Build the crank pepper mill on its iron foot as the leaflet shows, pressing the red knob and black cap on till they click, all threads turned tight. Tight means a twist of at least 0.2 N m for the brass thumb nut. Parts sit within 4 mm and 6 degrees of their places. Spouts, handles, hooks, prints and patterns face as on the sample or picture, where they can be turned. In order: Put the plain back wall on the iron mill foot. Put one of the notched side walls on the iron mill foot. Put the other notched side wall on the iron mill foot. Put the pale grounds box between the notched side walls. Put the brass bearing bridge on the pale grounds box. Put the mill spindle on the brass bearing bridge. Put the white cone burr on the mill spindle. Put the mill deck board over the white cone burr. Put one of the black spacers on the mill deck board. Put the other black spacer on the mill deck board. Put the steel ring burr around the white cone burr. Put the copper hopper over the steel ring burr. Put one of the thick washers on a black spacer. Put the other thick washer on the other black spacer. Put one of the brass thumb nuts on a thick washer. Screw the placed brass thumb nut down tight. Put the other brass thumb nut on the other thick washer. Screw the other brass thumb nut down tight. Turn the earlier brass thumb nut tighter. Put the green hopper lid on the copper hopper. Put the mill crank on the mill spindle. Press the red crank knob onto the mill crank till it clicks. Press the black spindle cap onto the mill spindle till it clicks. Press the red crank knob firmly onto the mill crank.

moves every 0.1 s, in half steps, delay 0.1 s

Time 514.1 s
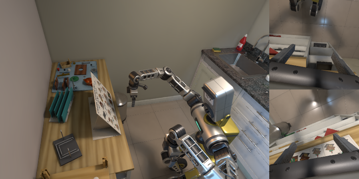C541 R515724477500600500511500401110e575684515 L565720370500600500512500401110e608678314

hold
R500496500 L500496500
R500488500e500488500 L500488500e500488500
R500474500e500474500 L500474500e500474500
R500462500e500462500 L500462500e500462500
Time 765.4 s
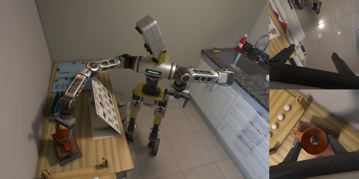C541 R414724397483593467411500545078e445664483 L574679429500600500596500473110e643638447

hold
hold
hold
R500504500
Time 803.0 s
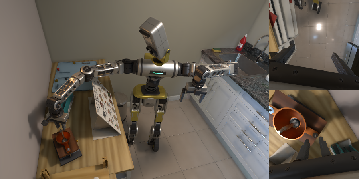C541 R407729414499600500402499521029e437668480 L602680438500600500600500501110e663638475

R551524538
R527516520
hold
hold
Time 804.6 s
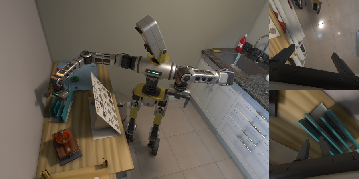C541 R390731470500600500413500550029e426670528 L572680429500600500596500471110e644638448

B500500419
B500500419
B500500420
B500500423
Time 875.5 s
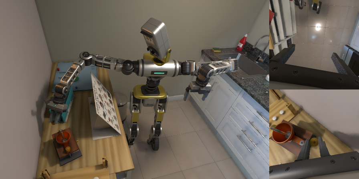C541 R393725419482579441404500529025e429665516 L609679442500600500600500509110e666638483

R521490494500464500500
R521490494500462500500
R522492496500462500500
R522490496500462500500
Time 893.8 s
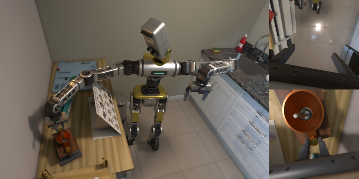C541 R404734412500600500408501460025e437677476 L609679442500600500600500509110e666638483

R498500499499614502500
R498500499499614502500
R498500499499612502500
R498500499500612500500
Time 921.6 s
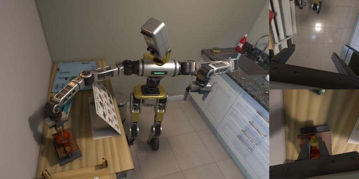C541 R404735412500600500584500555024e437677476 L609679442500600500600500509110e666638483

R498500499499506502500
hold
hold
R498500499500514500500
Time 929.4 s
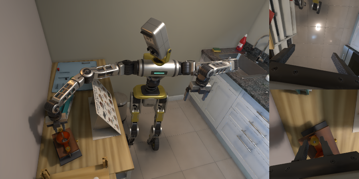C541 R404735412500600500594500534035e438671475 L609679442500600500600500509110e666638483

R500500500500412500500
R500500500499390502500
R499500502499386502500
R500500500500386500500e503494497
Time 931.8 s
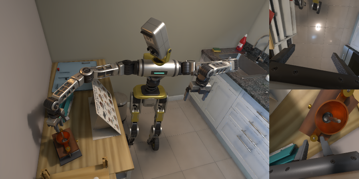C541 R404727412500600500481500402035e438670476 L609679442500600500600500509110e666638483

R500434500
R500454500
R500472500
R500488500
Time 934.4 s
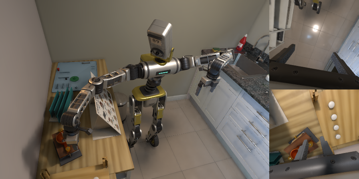C541 R441713375500600500515500401035e458665445 L631679459500600500593500536110e675638515

R465516513500466500500
R467516512500464500500
R465518513500464500500
R467518515500464500500
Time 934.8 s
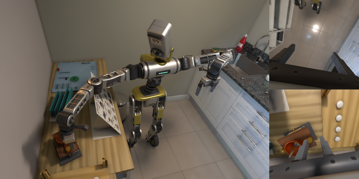C541 R434716378500600500539500408035e456667446 L630679459500600500593500536110e675638515

R465516513500464500500
R469520511500466500500
R477536508500474500500
R485552507500484500500
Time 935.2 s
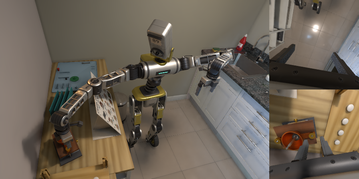C541 R427720380500600500562500421035e456669446 L630679459500600500593500536110e675638515

R493544504
R498526501500498500500
hold
hold
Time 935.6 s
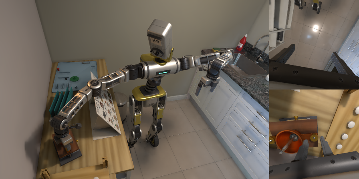C541 R425728381500600500568500426035e455672447 L630679459500600500593500536110e675638515

hold
hold
R499510498
R499518498
R499522498
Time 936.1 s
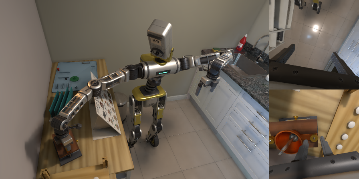C541 R425729381500600500568500426035e455672446 L631679459500600500593500536110e675638515

R502522499
R500520500
R500514500
hold
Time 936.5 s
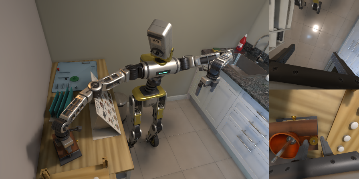C541 R424734381500600500567500426035e456674446 L631679459500600500593500536110e675638515

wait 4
R498500501
hold
hold
hold
R500500500500500500480
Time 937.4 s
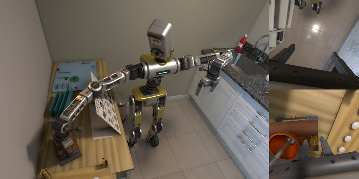C541 R424735381500600500568500426035e456674446 L630679459500600500593500536110e675638515

hold
hold
hold
R500500500500524500500
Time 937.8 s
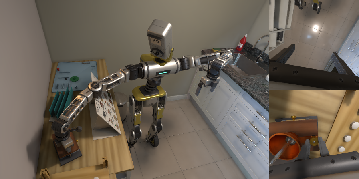C541 R424735381500600500568500426025e456674446 L631679459500600500593500536110e675638515

R500500500500568500500
R500500500500600500500
R500500500500610500500
R500500500500612500500
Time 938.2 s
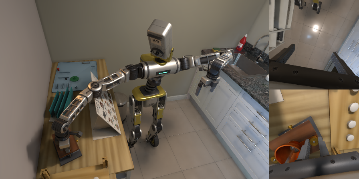C541 R424735381500600500522500402025e456674446 L630679459500600500593500536110e675638515

R500500500500614500500
R499500498500614500500
R499500498500612500500
R499500498500612500500
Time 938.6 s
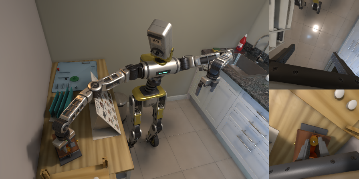C541 R424735381500600500443500418025e456674446 L631679459500600500593500536110e675638515

R499500498500612500500
R499500498500614500500e502492496 Le500500500
R498500497500614500500
R498500497500614500500
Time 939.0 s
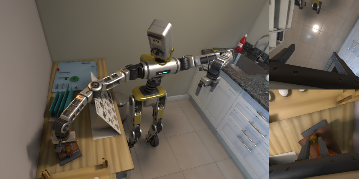C541 R425735382500600500401500485025e456674446 L631679459500600500593500536110e675638515

R498500497498612501500
R498500497498612501500
R498500497498614501500
R496500498501614502500
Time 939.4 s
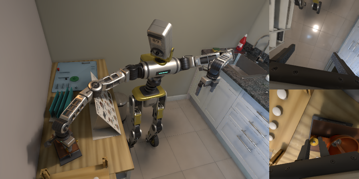C541 R425735382501600500422500562025e456673446 L631679459500600500593500536110e675638515

R496500498501614502500
R496498498498614501500
R496498498498614501500
R496498498500612500500
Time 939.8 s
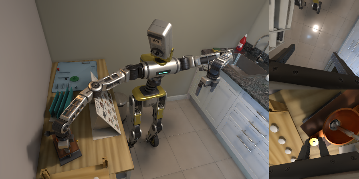C541 R425735381501600500492500600025e456674446 L631679459500600500593500536110e675638515

R497498499501612502500
R497498499501614502500
R497498499498614501500
R497498499498614501500
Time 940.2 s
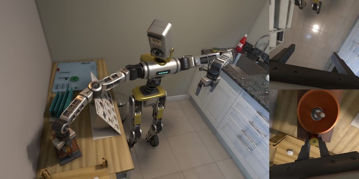C541 R425735381500600501567499574025e456674446 L630679459500600500593500536110e675638515

R499498498500614500500e503492498 Le499500498
R499500498500590500500
R498500497500546500500
hold
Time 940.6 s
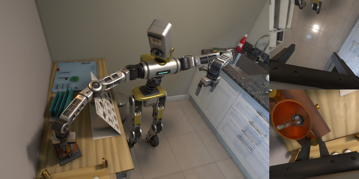C541 R425735381500600500599500514024e456673446 L631679459500600500593500536110e675638515

hold
hold
R497500499498514501500
R499500498498524501500
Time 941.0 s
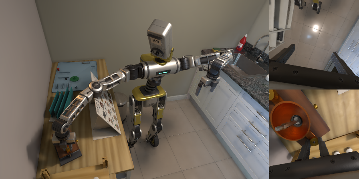C541 R425735381500600501599500511024e457673445 L631679459500600500593500536110e675638515

R497500499498518501500
R497500499500508500500
hold
hold
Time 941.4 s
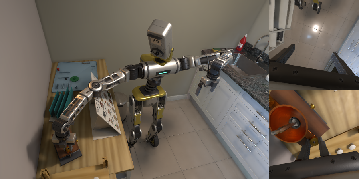C541 R425735381500600500600500501024e456673446 L631679459500600500593500536110e675638515

R499500498498500501510
R499500498498500501507
hold
hold
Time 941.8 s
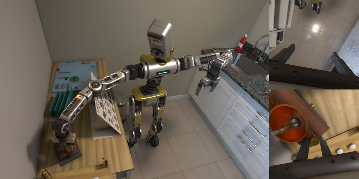C541 R424735381500600500600500500031e456673446 L630679459500600500593500536110e675638515

R500500500500494500500
R500500500500460500500
R500500500500422500500
R500500500500404500500
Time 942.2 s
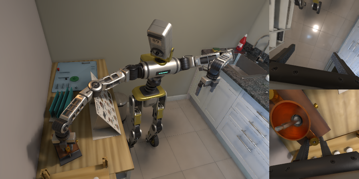C541 R424735381500600500598500520031e456673446 L630679459500600500593500536110e675638515

R498500501500400500500
R500500500501400502500
R500500500501400502500
R500500500500398500500
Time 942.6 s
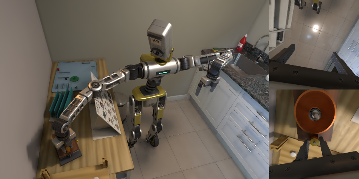C541 R424735381500600500560500580031e456673446 L630679459500600500593500536110e675638515

R500500500500398500500
R500500500500400500500
R500500500500400500500
R500500500500400500500
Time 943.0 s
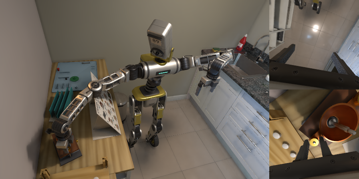C541 R424735381500600500490500600031e456674446 L631679459500600500593500536110e675638515

R500500500500400500500
R500500500500400500500
R500500500500406500500
R500500500500440500500
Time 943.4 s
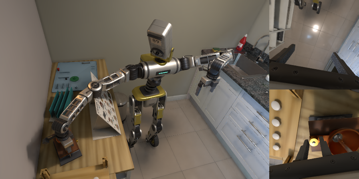C541 R424735381500600500426500568031e456674446 L630679459500600500593500536110e675638515

R500500500500476500500
hold
R500500500500500500484
hold
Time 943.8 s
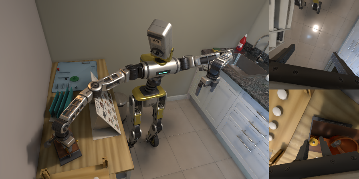C541 R424735381500600500415500553031e456674446 L631679459500600500593500536110e675638515

hold
hold
R498500501500508500500
R498500501500540500500
R500500500500576500500
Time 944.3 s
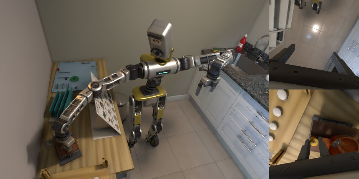C541 R424735381500600500418500557024e456674446 L631679459500600500593500536110e675638515

R500500500500594500500
R500500500500596500500e502492496 Le501500502
R500500500500596500500
R499500498500596500500
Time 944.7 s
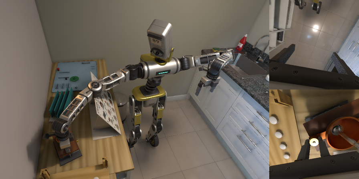C541 R424735381500600500469500595025e456673446 L631679459500600500593500536110e675638515

R500500500500596500500
R500500500500598500500
R500500500500598500500
R499500498500598500500
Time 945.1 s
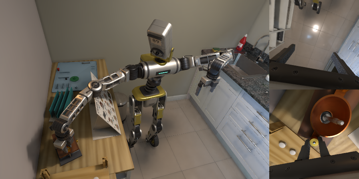C541 R424735381500600500538500593025e456673446 L630679459500600500593500536110e675638515

R501500497500596500500
R501500497500590500500
R501500497500558500500
R499500498500524500500
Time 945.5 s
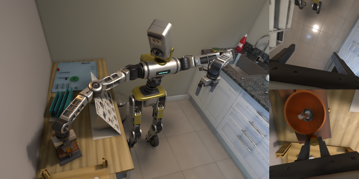C541 R425735381500600500586500551025e456673446 L631679459500600500593500536110e675638515

hold
R497500499
hold
hold
R497500499498512501500
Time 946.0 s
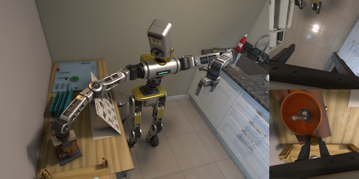C541 R425735381500600501588500547025e456673445 L631679459500600500593500536110e675638515

R497500499498522501500
R497500499500518500500
R497500499500508500500
hold
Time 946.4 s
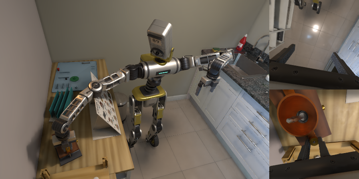C541 R425735381500600500593499537024e456673446 L631679459500600500593500536110e675638515

hold
R497500499500500500511
hold
R500500500500492500500
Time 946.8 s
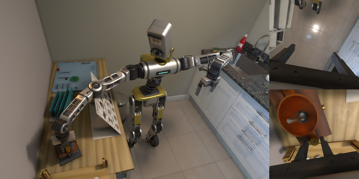C541 R424735381500600500593500536035e456673445 L630679459500600500593500536110e675638515

R500500500498452501500
R500500500498410501500
R500500500500390500500
R500496500501394502500
